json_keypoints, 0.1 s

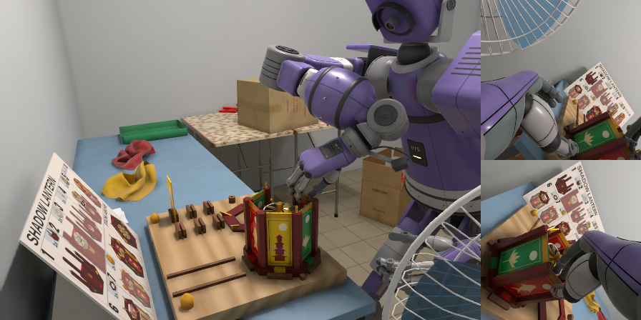R 410 52 168, 12 -49 -87, 99 -3 15, 15, tips 15 31 124, 24 62 126, 6 62 126, -10 40 66. L 340 229 113, 56 -82 -7, -81 -57 11, 70, tips 15 -4 124, 21 -89 126, 4 -89 125, -12 -90 122. Base. Camera 777 644 486, -33 -89 -32, -93 37 -5
{"right": {"points": [395.2, 110.3, 271.5, 392.1, 52.4, 165.0, 427.1, 51.4, 170.5], "thumb": [14.6, 31.5, 124.2], "index": [24.0, 61.9, 125.6], "middle": [5.7, 62.1, 125.7], "ring": [-9.9, 40.0, 65.7]}, "left": {"points": [272.5, 328.1, 121.9, 303.7, 203.9, 118.0, 376.9, 255.1, 108.2], "thumb": [14.9, -4.5, 124.3], "index": [21.0, -89.4, 125.6], "middle": [4.1, -89.2, 125.4], "ring": [-12.4, -90.3, 121.6]}, "base": [0.0, 0.0, 0.000]}

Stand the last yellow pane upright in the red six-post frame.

{"right": {"points": [400.8, 103.9, 297.1, 397.0, 45.8, 190.6, 432.8, 44.9, 196.0], "thumb": [14.6, 31.4, 124.2], "middle": [5.7, 61.4, 125.7], "ring": [-9.9, 40.2, 65.4]}, "left": {"points": [272.4, 328.1, 122.0, 303.6, 203.9, 118.0, 376.7, 255.0, 108.4], "thumb": [15.2, -4.7, 123.9], "index": [21.0, -88.8, 125.6], "middle": [4.1, -89.2, 125.2], "ring": [-12.5, -90.2, 121.6]}, "base": [0.1, 0.0, 0.000]}
